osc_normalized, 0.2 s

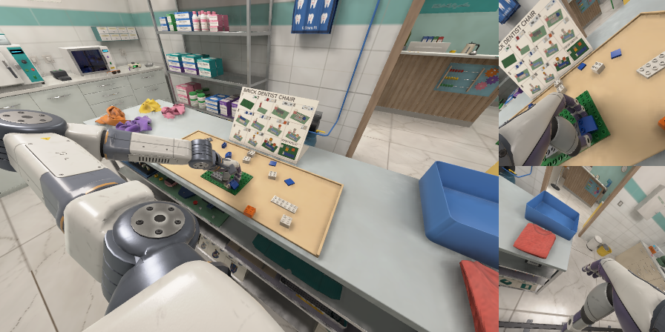R 351 -486 307, 0 0 -100, 100 0 0, 96, tips 15 -12 123, 21 106 124, 4 106 125, -13 107 122, -28 104 102. L 352 491 35, 2 -1 -100, -95 -30 -1, 29, tips 15 -25 124, 24 -69 126, 7 -69 125, -10 -43 56, -22 -42 50. Base. Head 52 39. Camera 103 66 517, 48 61 -63, 78 -62 0

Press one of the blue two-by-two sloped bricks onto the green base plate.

[0.000, 0.000, 0.000, 0.000, 0.000, 0.000, -1.00, 0.000, 0.000, 0.000, 0.000, 0.000, 0.000, 0.000, 0.000, 0.000, 0.000, 0.000, 0.000, 0.000, 0.000, 0.000, 0.000, 0.000, 0.008, 0.000, 0.000, 0.000, 0.15, -0.001, 0.048, 0.001, 0.002, -0.041, 0.001, 0.000, -0.040, 0.002, 0.003, 0.004, 0.012, 0.000, 0.000, 0.000, 0.000, 0.000, 0.000, 0.000, 0.000]
